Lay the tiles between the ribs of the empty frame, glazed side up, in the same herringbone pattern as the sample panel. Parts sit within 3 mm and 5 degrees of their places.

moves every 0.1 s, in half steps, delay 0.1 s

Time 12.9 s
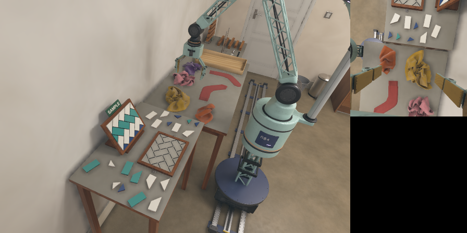C540 R545703607500600500407500538176e617532571

hold
B504500500
B515500500
B530500500
B544500500
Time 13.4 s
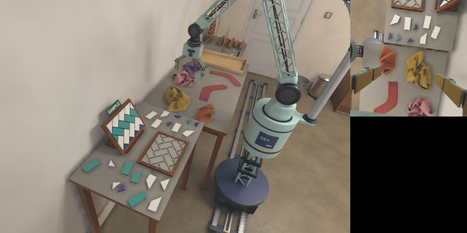C540 R544703604500600499407500538176e616532570

B553501500
B558501500
B557500500
B552500500
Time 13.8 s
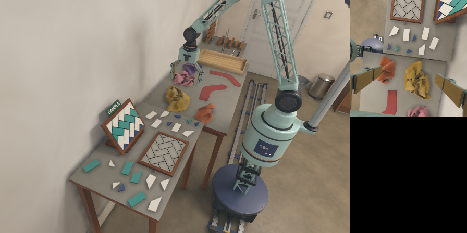C540 R536703583500600500407500538176e609532551

B543500500
B531500500
B516500500
hold
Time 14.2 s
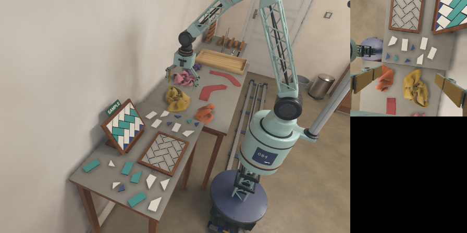C540 R529704567500600501407500538176e602532533

hold
hold
hold
hold
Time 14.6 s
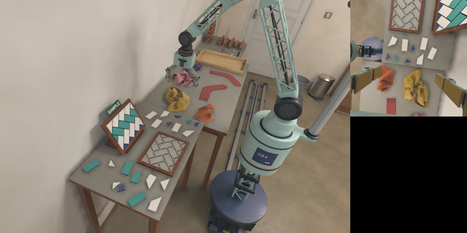C540 R529703568500600500407500538176e602532533

R492496486500508500460
R482490470500520500460
R461486440500538500460
R447484416500552500460
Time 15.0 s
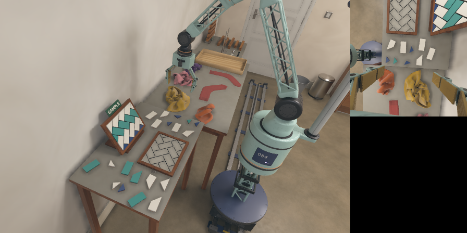C540 R527702564500600500412500547156e601532531

R435484399500560500460
R433484395500564500460
R435486395498566500460
R433486395498566502460
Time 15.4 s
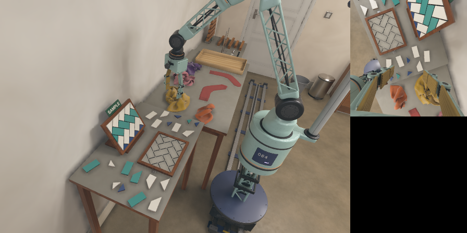C540 R514699543501600502440499580099e596533520

R433486395496566502460
R433488395496564504460
R433490395496564504472
R433488393496566502500
